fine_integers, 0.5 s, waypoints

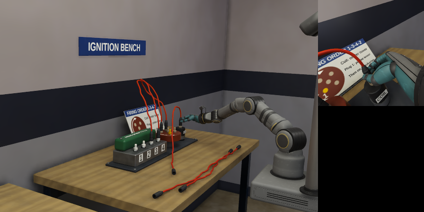R 716 -250 123, 75 56 -34, 60 -80 2, 11, tips 15 28 104, 16 51 105, 4 52 105. Base. Camera -189 1631 556, 48 -86 -16, -87 -50 3
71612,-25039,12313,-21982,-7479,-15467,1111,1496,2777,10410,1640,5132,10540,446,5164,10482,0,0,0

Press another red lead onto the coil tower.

71623,-25019,12845,-22065,-7376,-15181,34,1639,5912,8839,1646,2963,9529,422,3904,9942,0,22,5
